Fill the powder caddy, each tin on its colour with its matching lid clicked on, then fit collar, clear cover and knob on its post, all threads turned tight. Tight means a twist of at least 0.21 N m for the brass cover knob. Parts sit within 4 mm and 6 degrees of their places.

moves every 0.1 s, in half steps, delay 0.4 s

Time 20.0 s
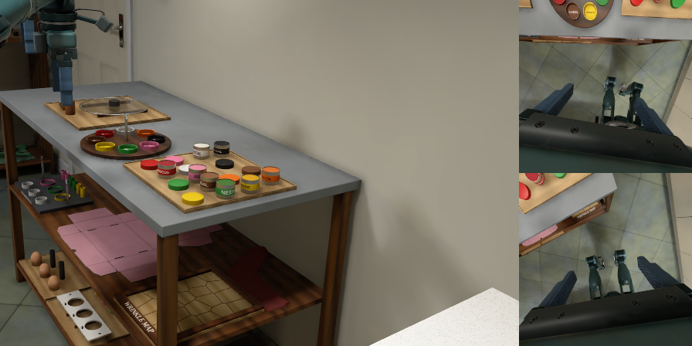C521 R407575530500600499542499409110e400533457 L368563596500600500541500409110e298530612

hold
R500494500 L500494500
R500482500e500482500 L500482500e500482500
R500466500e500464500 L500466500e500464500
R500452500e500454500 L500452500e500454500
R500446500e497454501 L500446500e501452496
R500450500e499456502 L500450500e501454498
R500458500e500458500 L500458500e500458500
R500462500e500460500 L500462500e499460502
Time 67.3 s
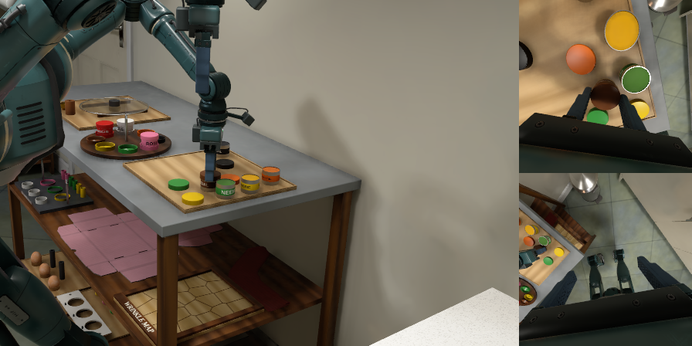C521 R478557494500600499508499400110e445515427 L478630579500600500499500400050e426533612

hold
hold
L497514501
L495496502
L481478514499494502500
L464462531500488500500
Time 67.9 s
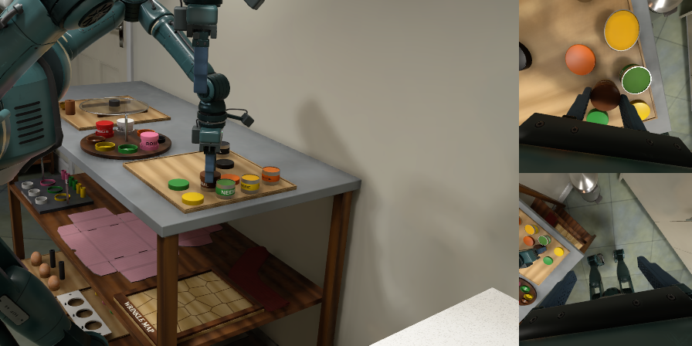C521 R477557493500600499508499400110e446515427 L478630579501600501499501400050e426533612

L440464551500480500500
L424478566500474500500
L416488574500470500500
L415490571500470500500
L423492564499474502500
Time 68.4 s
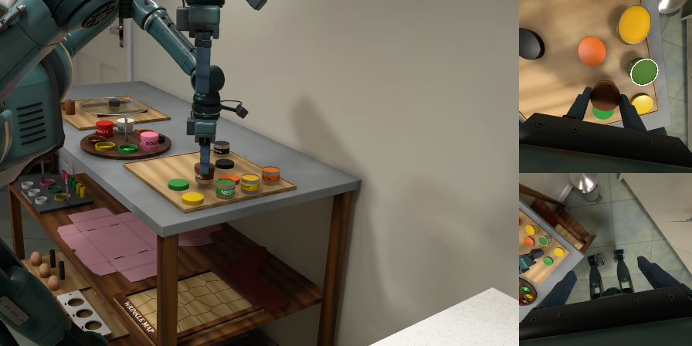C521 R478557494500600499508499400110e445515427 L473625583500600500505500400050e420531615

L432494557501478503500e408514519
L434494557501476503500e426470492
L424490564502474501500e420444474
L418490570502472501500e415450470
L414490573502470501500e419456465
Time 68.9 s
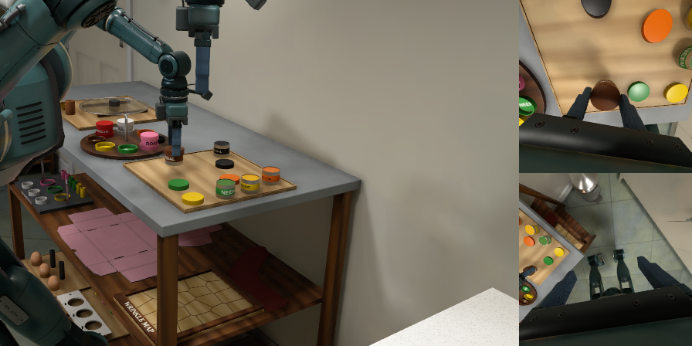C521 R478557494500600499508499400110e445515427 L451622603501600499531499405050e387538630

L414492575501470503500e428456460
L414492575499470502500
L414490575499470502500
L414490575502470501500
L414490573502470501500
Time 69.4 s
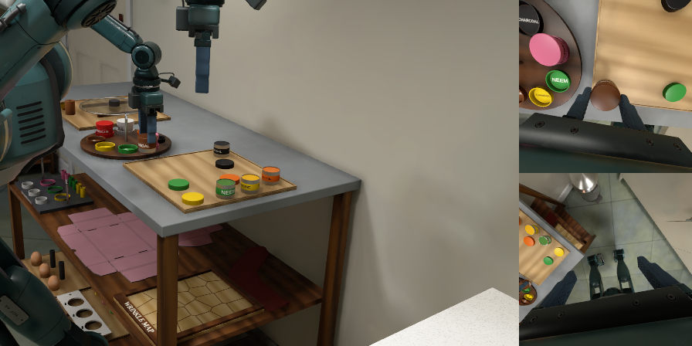C521 R478557494500600499508499400110e446514427 L432620619501600500552500415050e369528624

L414490573501470503500
L417492572501472503500
L423492568500474500500
L434492557500476500500
L451494541501482503500
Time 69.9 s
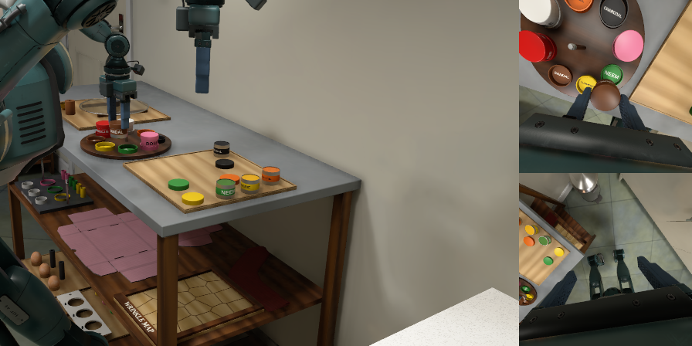C521 R478557494500600499508499400110e446514427 L409618638501600500573499432050e353521614

L471498525501490503500
L488498513
L496500505
hold
hold
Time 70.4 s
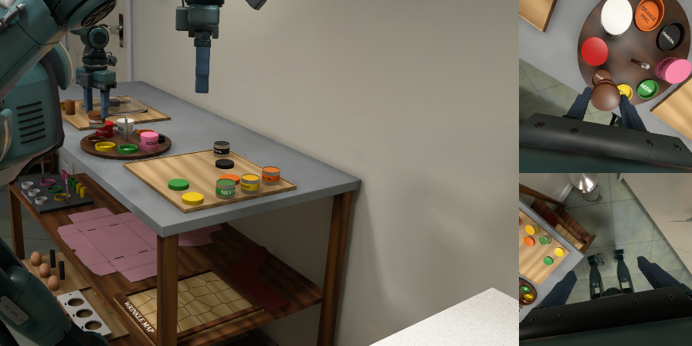C521 R478557494500600499508499400110e446514427 L392616652500600500586500448050e346521609

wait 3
L500516500
L502532501
L502542501
L500544500
L498538499
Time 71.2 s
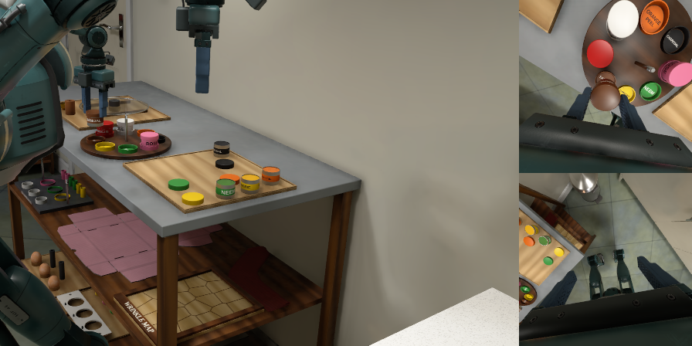C521 R478557494500600499508499400110e446514427 L391616653500600500586500449050e346522610

L498528499
L500518500
L500514500
hold
L499504502
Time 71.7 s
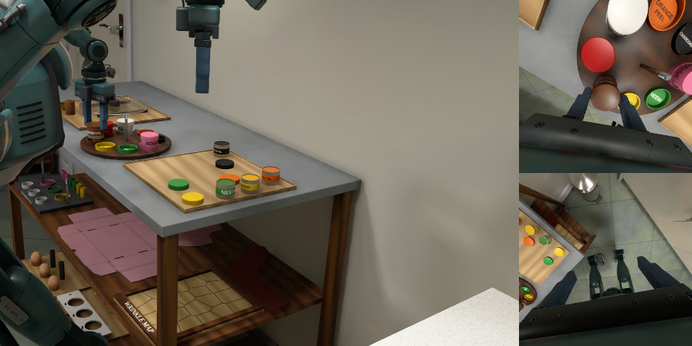C521 R478557494500600499508499400110e446514427 L391627653500600500586500449050e348525614

hold
hold
L500504500500500500510
hold
hold
hold
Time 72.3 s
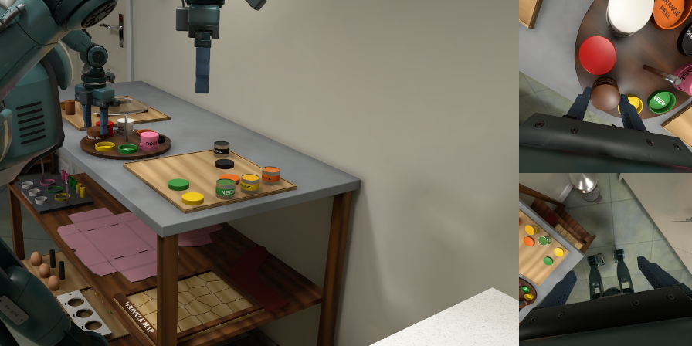C521 R478557494500600499508499400110e446514427 L391629653500600500586500449050e348526615

L500484500
L500460500
L504430500
L512408496
L538416487500504500500e503470475
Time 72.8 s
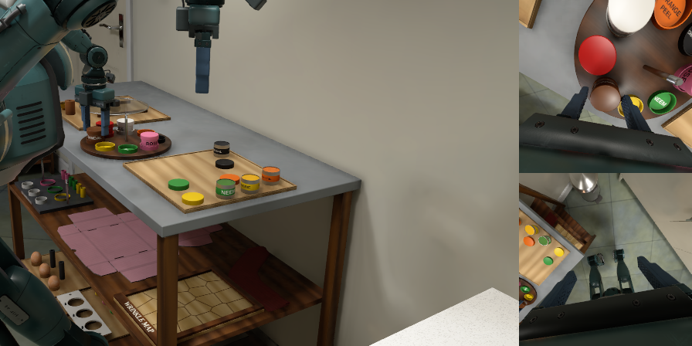C521 R478557494500600499508499400110e446514427 L391629653500600500586500449060e349526615

L572452475500508500500e530480501
L599488464500510500500e548494526
L608510462498512499500e558506538
L608518462498512499500
L608522462500512500500
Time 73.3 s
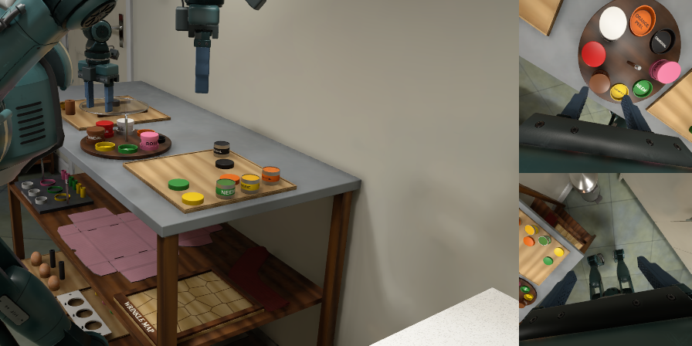C521 R478557494500600499508499400110e445515427 L399610651500600501584500446060e348519609

L608524462500512500500
L607524464501510498500
L607522464501510498500
L607522464501512498500e578550538
L605520465499512497500e581552530
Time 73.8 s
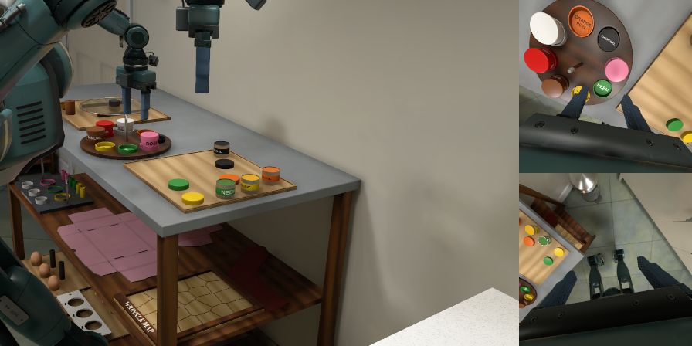C521 R478557494500600499508499400110e445514427 L428614641499600500578501438060e365524620

L598518466499510497500e578546521
L592518470501510498500e583532508
L592518470500510500500e593508490
L594516469501510498500e602494477
L593516466501510498500
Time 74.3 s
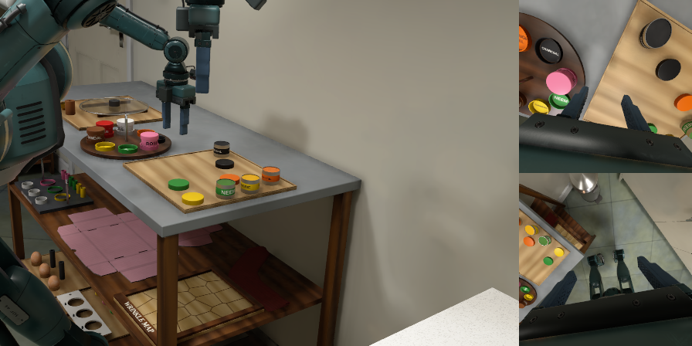C521 R478557494500600499508499400110e445514427 L453619632500600500572500431060e382534628

L591516468501512498500
L573514473
L552510482499506497500
L527504492
hold
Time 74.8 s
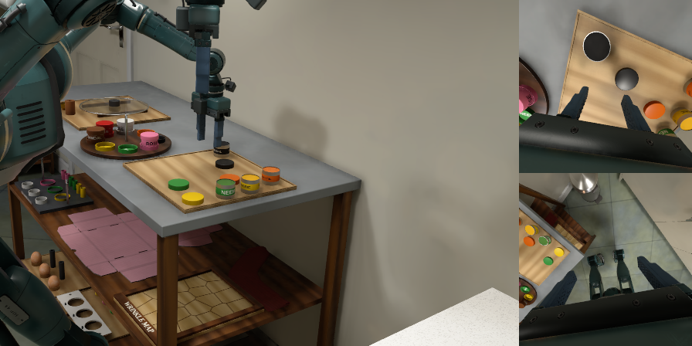C521 R478557494500600499508499400110e446514427 L478624624499600500566501425060e411537624

L503498499500502500500
hold
hold
hold
hold
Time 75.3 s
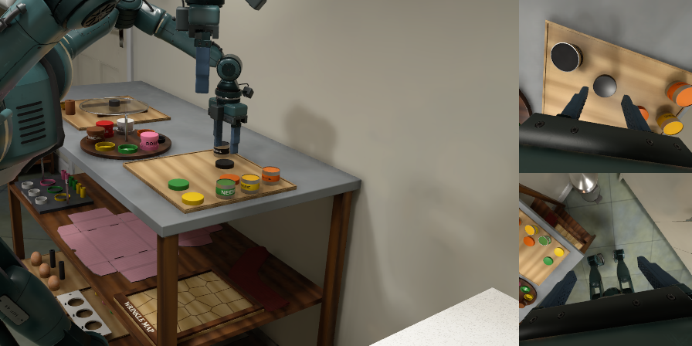C521 R478557494500600499508499400110e446514427 L486626621500600500564500423060e418538621

L499512502500504500500
L497526501500508500500
L497538501500510500500
L499542502501508498500
L499536502
L500528500500502500500
L501516498
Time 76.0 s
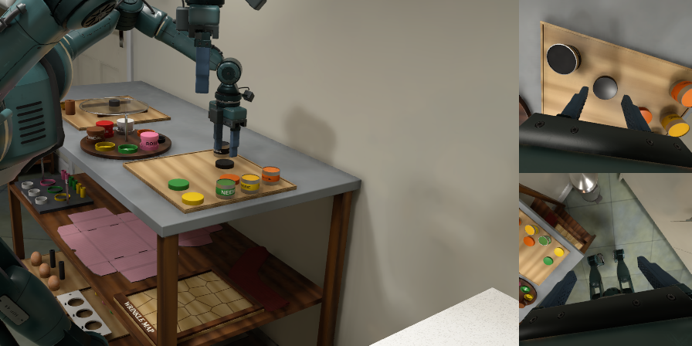C521 R478557494500600499508499400110e446514427 L485629621500600500560500420060e419539621

L500508500
hold
L500502500
L500500500500500500479
hold
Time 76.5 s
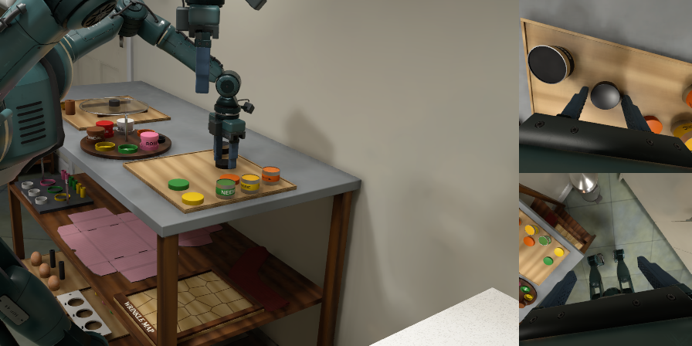C521 R478557494500600499508499400110e446514427 L486637621500600500558500418060e421543621

hold
hold
hold
hold
L501476503
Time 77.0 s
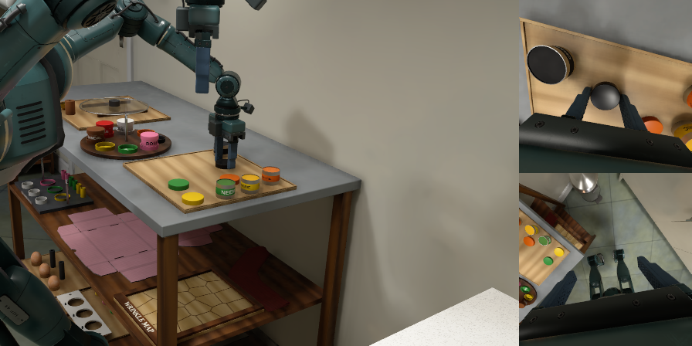C521 R478557494500600499508499400110e446514427 L485637621500600500558500418052e421543621

L500452511
L496436537
L491438565
L489454580
L490470578
L492482562
L494490541
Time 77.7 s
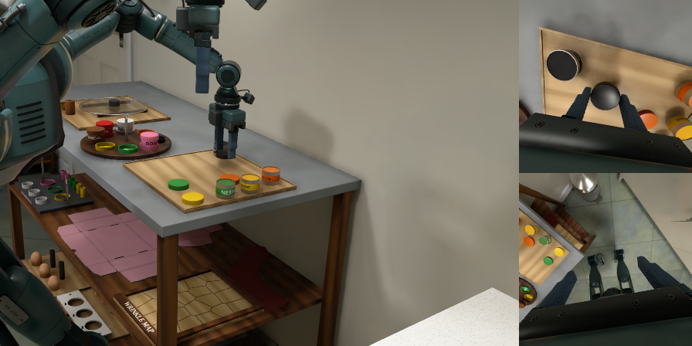C521 R478557494500600499508499400110e446514427 L485628625500600500558500418051e417541622

L496496520
L500498506
hold
hold
L500500500
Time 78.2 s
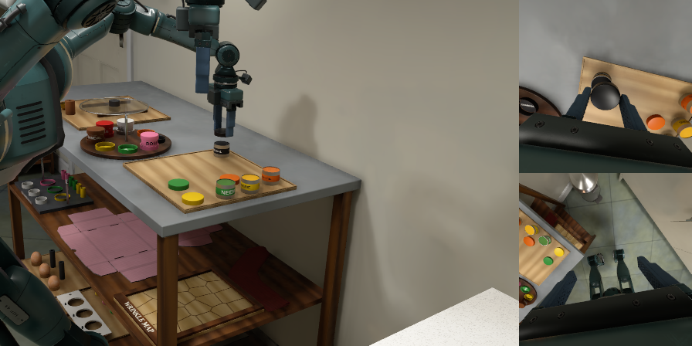C521 R478557494500600499508499400110e446514427 L483620642500600500558499418051e413542625

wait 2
L499514504
L498526506
L499536504
L500536500
L500532500
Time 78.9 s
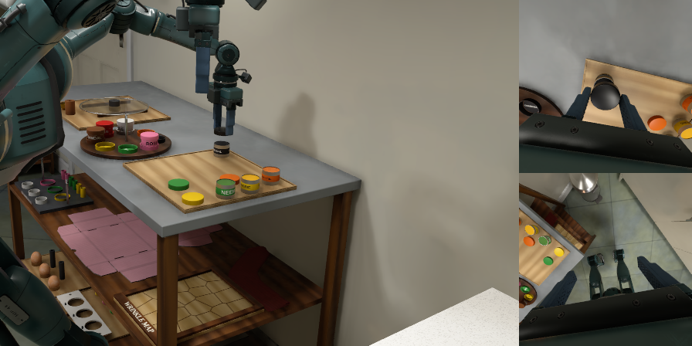C521 R478557494500600499508499400110e446514427 L483620643500600500558500418051e413542625

L500524500
L500522500
L500522500
L500530500
L497536501
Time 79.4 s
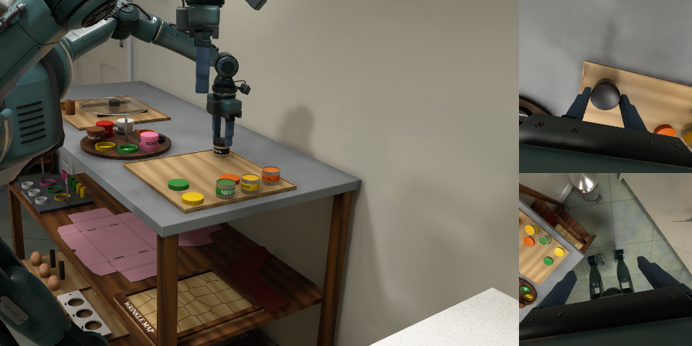C521 R478557494500600499508499400110e446514427 L482629643500600500558500418051e415546625

hold
hold
L498532499
hold
L498528499
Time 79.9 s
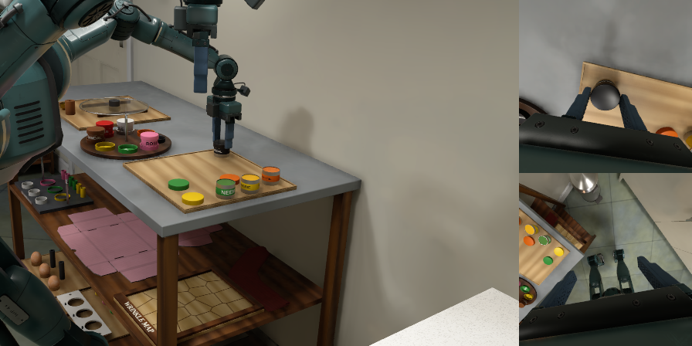C521 R477557493500600499508499400110e446514427 L482630643501600501558500418052e416547625

L498512499
L495494502
L480476507499498502500
L458460518500494500500e454478514
L430458530500488500500e424482523
L411470538500484500500e403502532
L417482534499486502500e408522530
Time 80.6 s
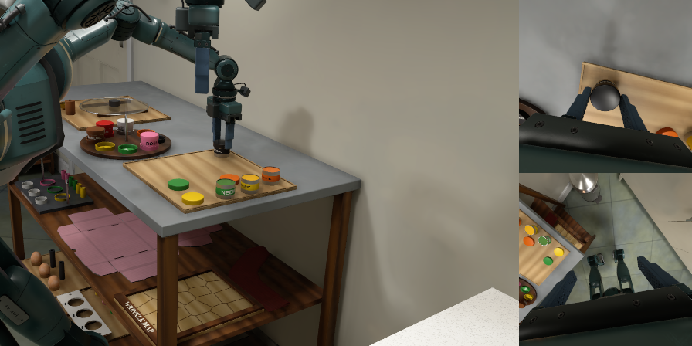C521 R478557494500600499508499400110e446515427 L482630643500600500558500418051e415546625

L431488526499490502500e421536524
L441490524501490503500e430538517
L443490524500490500500e442518509
L443490524500490500500e453484498
L440488525499490502500e461460491
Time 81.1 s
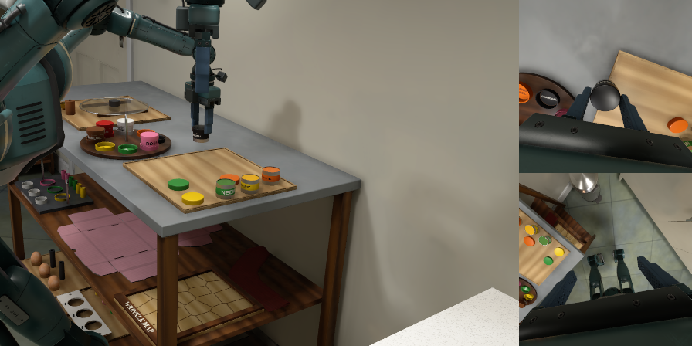C521 R478557494500600499508499400110e445515427 L463621651501600500566500425051e391548633

L436488526501490503500e461460489
L428488529502488501500e456462486
L427488531500488500500e457460483
L440488525499490502500
L461492517499494502500
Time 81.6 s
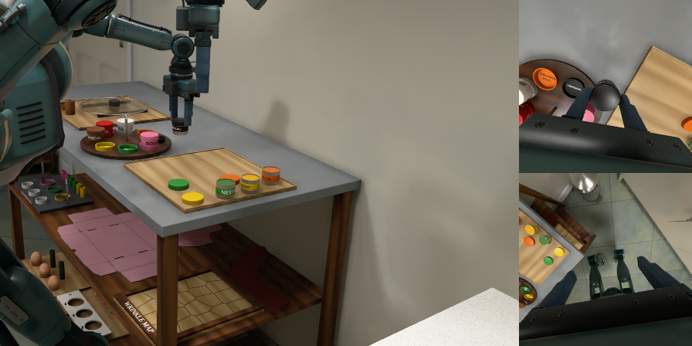C521 R478557494500600499508499400110e445514427 L450619657501600500572500430051e381547633

L482498508
hold
L498500499
hold
hold
